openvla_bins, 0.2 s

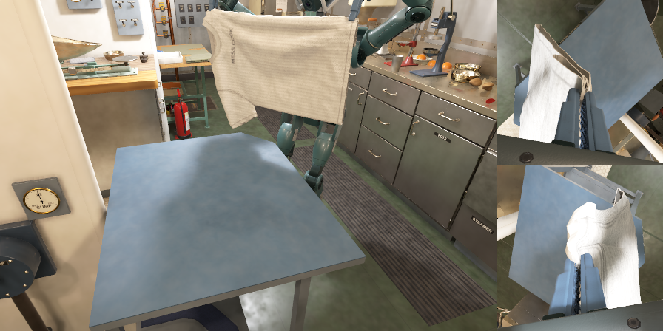R -158 -679 1319, -23 95 22, 54 -6 84, 4. L 346 -490 1008, -24 95 21, -54 5 -84, 4. Base. Camera 1490, 0 -85 -52

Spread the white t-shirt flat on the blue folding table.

128 128 128 128 128 128 14 128 128 128 128 128 128 0 129 146 123
